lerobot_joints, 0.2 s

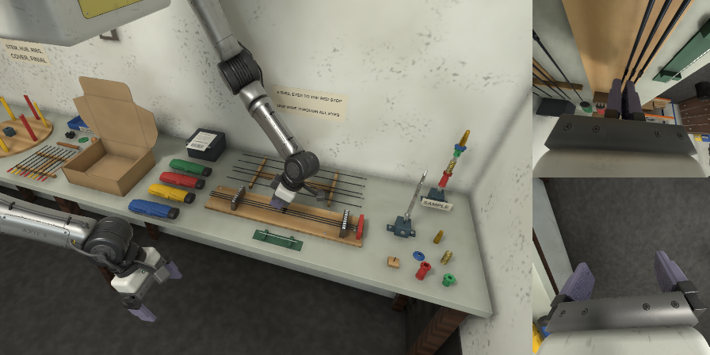R joints -35 19 -15 102 -6 -40 28, 195 -260 98, 42 0 -91, 0 -100 0, 94. L joints 18 11 -48 55 36 -82 31, 343 136 54, -39 0 -92, 0 -100 0, 6. Torso joints 650. Base. Camera 535 -520 742, -25 72 -65, 95 32 -1
{"right_j1.pos": -35.2, "right_j2.pos": 19.3, "right_j3.pos": -14.7, "right_j4.pos": 102.2, "right_j5.pos": -5.6, "right_j6.pos": -40.3, "right_j7.pos": 27.9, "right_grip.pos": 100, "left_j1.pos": 18.4, "left_j2.pos": 10.6, "left_j3.pos": -48.4, "left_j4.pos": 55.4, "left_j5.pos": 36.3, "left_j6.pos": -82.2, "left_j7.pos": 30.5, "left_grip.pos": 7, "t1.pos": 650.4, "forward.pos": 0.0, "left.pos": 0.0, "turn_left.pos": 0.0}

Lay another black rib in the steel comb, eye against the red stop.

{"right_j1.pos": -35.2, "right_j2.pos": 19.3, "right_j3.pos": -14.7, "right_j4.pos": 102.2, "right_j5.pos": -5.6, "right_j6.pos": -40.3, "right_j7.pos": 27.9, "right_grip.pos": 100, "left_j1.pos": 17.8, "left_j2.pos": 11.9, "left_j3.pos": -48.2, "left_j4.pos": 59.4, "left_j5.pos": 36.4, "left_j6.pos": -84.5, "left_j7.pos": 31.9, "left_grip.pos": 14, "t1.pos": 650.4, "forward.pos": 0.0, "left.pos": 0.0, "turn_left.pos": 0.0}
